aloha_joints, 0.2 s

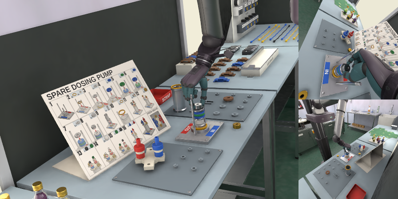R joints -10 83 -29 93 -71 -61 22, 487 3 912, -1 0 -100, 45 89 0, 13, tips 15 26 124, 15 66 125, 7 43 73, -10 40 65, -21 39 59. Torso joints 971. Base. Camera -12 1119 1369, 50 -80 -32, -86 -49 -13
[-0.167, 1.455, -0.503, 1.622, -1.241, -1.070, 0.388, 0.14, 0.015, 0.026, 0.124, 0.015, 0.066, 0.125, 0.007, 0.043, 0.073, -0.010, 0.040, 0.065, -0.021, 0.039, 0.059, 0.971, 0.000, 0.000, 0.000]

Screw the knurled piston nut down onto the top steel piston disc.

[-0.171, 1.441, -0.474, 1.687, -1.107, -1.025, 0.353, 0.00, 0.016, 0.040, 0.121, 0.017, 0.052, 0.121, 0.007, 0.043, 0.070, -0.010, 0.040, 0.063, -0.020, 0.039, 0.056, 0.972, 0.000, 0.000, 0.000]
